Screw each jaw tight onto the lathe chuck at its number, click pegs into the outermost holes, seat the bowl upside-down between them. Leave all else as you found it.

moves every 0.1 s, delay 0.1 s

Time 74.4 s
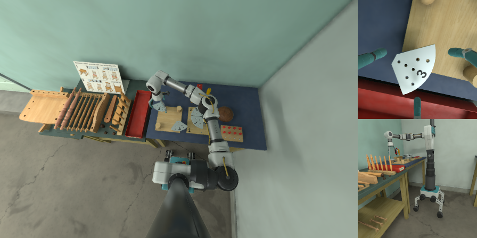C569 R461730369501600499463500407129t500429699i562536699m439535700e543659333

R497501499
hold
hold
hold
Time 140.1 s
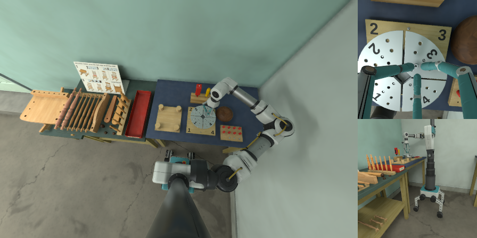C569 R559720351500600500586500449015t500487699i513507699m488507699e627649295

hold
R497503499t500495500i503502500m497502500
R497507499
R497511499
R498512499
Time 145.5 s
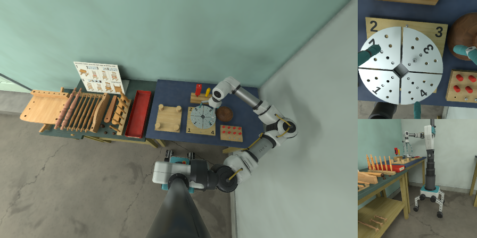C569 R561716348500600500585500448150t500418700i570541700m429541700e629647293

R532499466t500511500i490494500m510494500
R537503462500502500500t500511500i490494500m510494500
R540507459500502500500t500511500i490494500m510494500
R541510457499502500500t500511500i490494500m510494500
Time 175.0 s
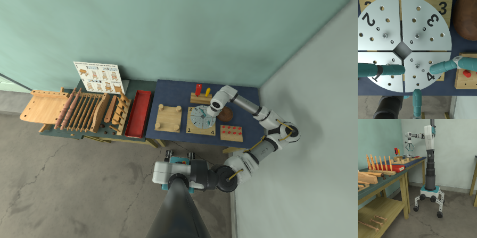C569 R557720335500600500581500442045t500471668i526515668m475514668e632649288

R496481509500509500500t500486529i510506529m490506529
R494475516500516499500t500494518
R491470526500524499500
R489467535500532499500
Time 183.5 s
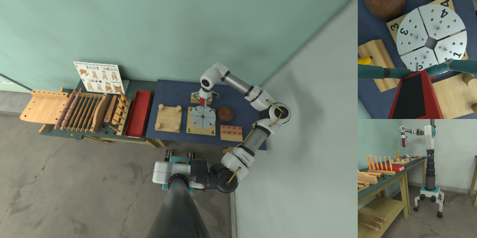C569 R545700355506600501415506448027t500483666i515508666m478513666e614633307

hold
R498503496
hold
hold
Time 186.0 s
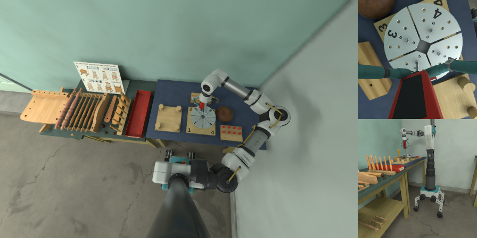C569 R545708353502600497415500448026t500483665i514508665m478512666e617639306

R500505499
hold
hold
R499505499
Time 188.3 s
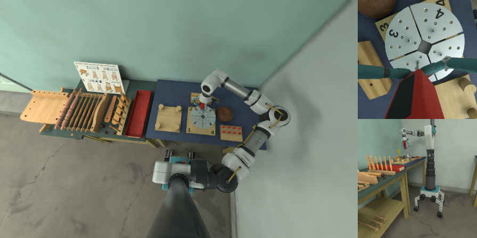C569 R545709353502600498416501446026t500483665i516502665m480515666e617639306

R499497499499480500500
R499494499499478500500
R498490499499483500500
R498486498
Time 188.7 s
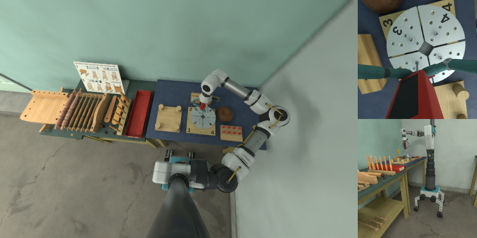C569 R545709352503600497426500432026t500484665i514506666m478514666e617639306

R497482491
R496481481
R494484466e509491488
R492488457
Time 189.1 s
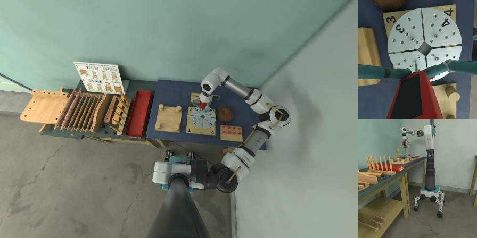C569 R545705350503600497432500426025t500484665i513507666m477513666e617638305

R492495459
R494501469
R496503482
hold
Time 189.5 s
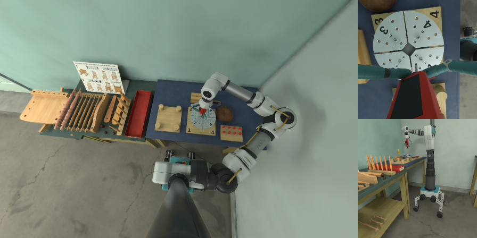C569 R543702339503600498432500426025t500484665i513507666m477513666e620635302

hold
Ri488502495m517492493
hold
hold
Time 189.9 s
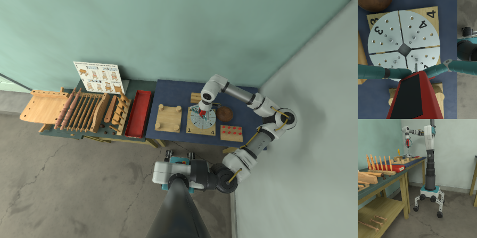C569 R542703336503600497432500426025t500484665i513507666m477513666e620635301

R501503498
R502507497
R503509497
R501509497
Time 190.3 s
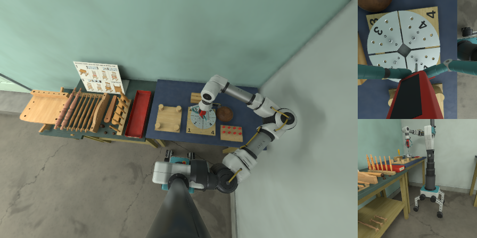C569 R543704336503600497432500426025t500484665i513507666m477513666e621636301

R500508498
R499507499
R499506499
R499506499
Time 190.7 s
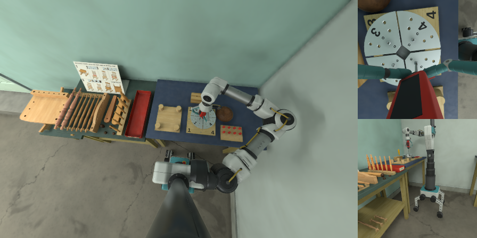C569 R543707336503600497432500426025t500484665i513507666m477513666e621638300

R499507499
hold
hold
R499507499
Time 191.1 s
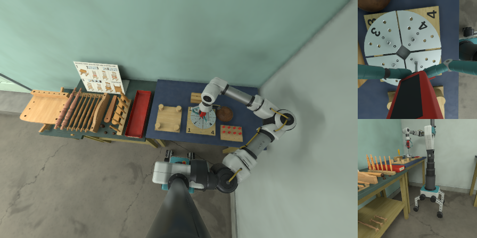C569 R544707337503600498432500426025t500484665i513507666m477513666e622638301

hold
hold
hold
hold
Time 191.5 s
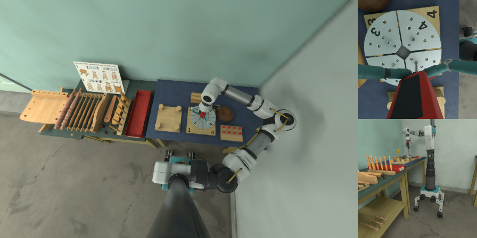C569 R544708337503600498432500426025t500484665i513507666m477513666e622638301

R499506499t500508495i490495494m516491494
hold
R499506499500500499500
hold
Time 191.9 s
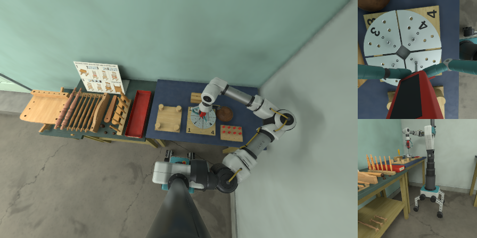C569 R543708337502600498432500426025t500484665i514506665m478512666e622638301

hold
hold
hold
R500506499
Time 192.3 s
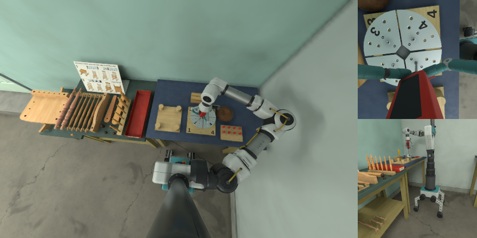C569 R543708337503600498432500426025t500483665i514505665m478512666e622638301

Ri489497494
hold
hold
hold
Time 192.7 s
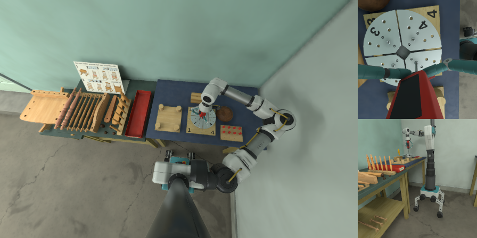C569 R544708337503600498432500426025t500484665i514506665m478512666e622638301

hold
hold
R500505499
hold
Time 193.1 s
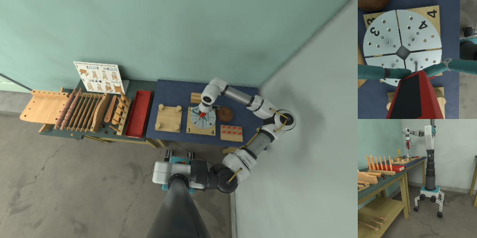C569 R544708336503600498432500426025t500484665i514506666m478513666e622638301

R500505499i488498494
hold
R500505498i487506496m512487494
hold
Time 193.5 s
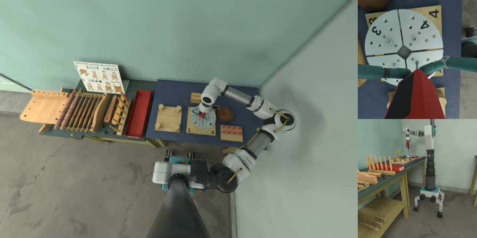C569 R544709337503600499433502426025t500483665i515500664m480515666e622638301

Ri486507496m511486494
hold
Ri486508496m511485494
R499506498
Ri485509496m511484494
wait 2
R500503498498494500500i485510496m511483493
R500500499498486500500
R500497499499480499500
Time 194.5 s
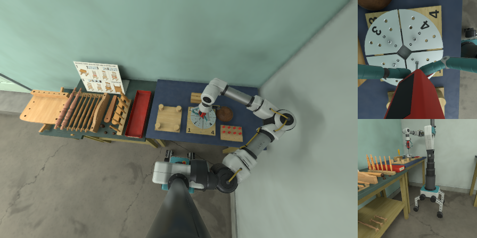C569 R544709337503600499435501424025t500483665i515500665m479514666e622638301

R500495500499478499500
R499491499500484499500
R500486499500491500500
R506481498
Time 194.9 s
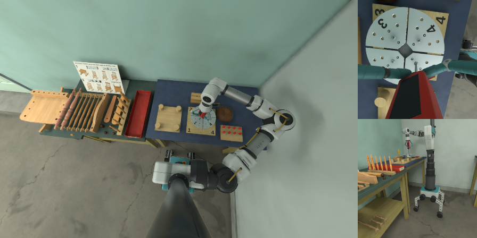C569 R544708336504600498453500412025t500484665i513506666m476511667e621639301

R515480497e513493483
R529484495i490502495m517490492e521497473
R539488494e527501465
R537495494e524505468
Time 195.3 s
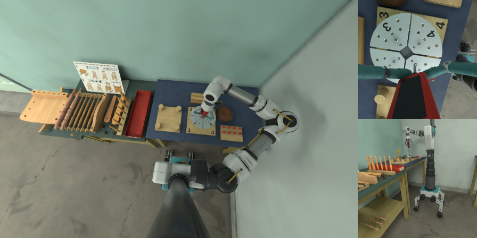C569 R548703336504600499455500411025t500484665i511508666m474509667e624637297

R527501495i490501495m518491492
R514503497
hold
hold
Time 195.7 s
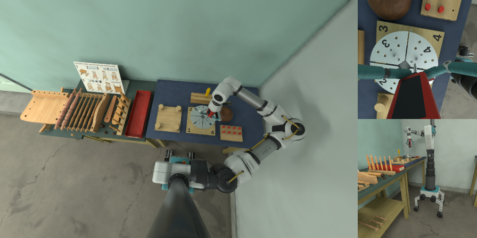C569 R558703335503600499455500411025t500484665i511507666m474510667e630639290

hold
Ri490500495m519491492
hold
R500500499
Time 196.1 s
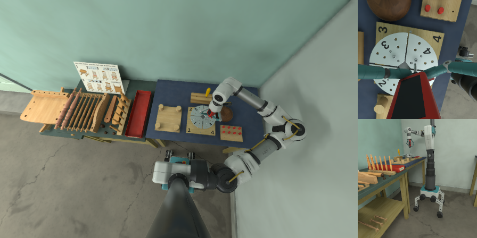C569 R558704335504600498455500411025t500484665i511507666m475510667e630639289

R502503498499500499500
R503506498498500499500i490500495m519492491
R502508499
R500508499
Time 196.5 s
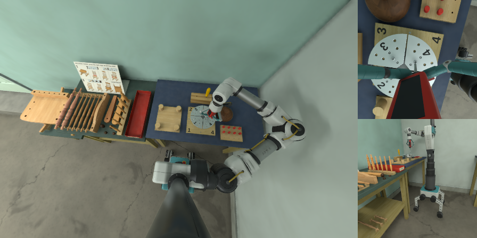C569 R559705335504600497455499411025t500484665i512507666m475511667e630639289

R499507499
R498506499
R498506499
R499506498
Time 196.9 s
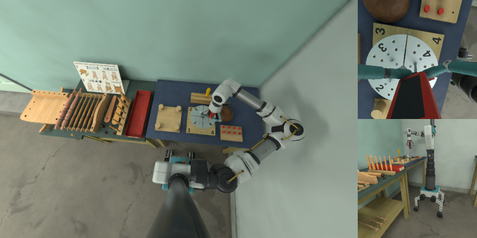C569 R559708335504600497455499411025t500484665i512507666m475511666e630641290

R499506498i490499495m519493492
hold
R499506499
hold
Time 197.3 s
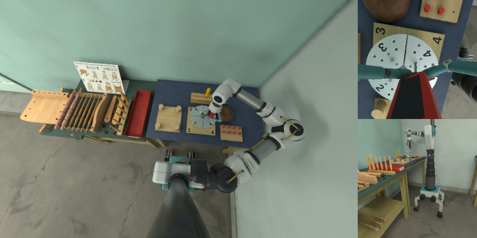C569 R560708335504600497455500411025t500484665i512507666m476511666e631641290

hold
hold
R499506498
hold
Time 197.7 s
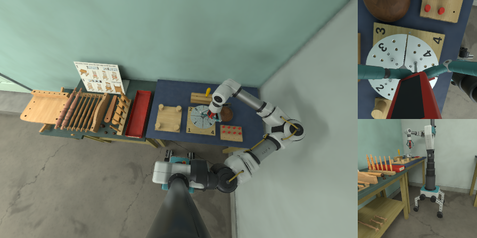C569 R560708336504600497455500411025t500484665i512507666m476511666e631641290

R499506498
hold
Rt500507496i491499496m519494492
hold
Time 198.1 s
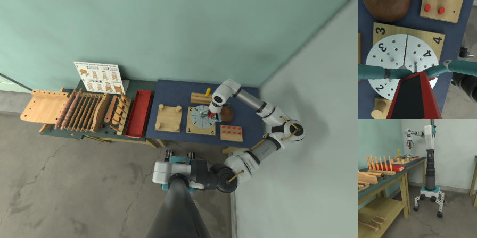C569 R560708335504600498455500411025t500484665i512507666m476511666e631641290

R499506498
hold
hold
hold
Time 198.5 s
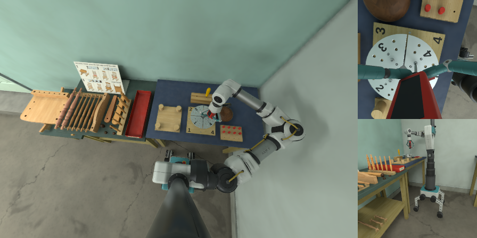C569 R560708335504600498455500411025t500484665i512506666m476511666e631641290

hold
hold
R500505498
hold
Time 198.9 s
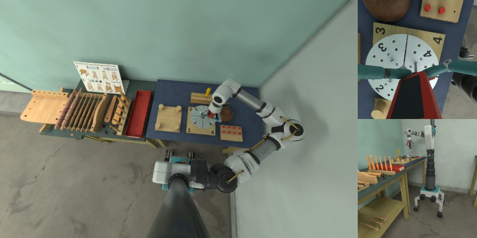C569 R559709335504600498455500411025t500484665i512506666m476512666e631641290

R499505498
R499505498
Ri491498495m520494492
hold
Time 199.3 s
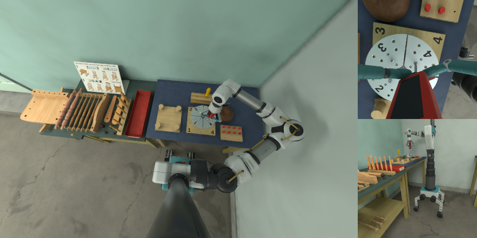C569 R559709335504600498455500411025t500484665i513506666m476512666e631642289

R500505498
R500505498
hold
Ri489503496m517491492
